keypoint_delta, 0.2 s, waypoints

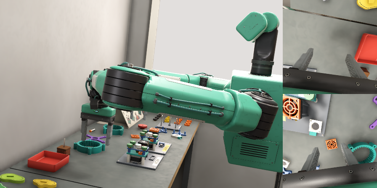R 24 381 1693, 0 100 -1, -99 0 -11, 54. L -122 364 1192, -1 100 0, -97 -1 26, 80. Base. Camera 493, 2 15 99, 99 -10 0

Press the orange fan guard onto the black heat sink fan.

R497530527499499505500499500 L500500500500500500500500500 B500500500
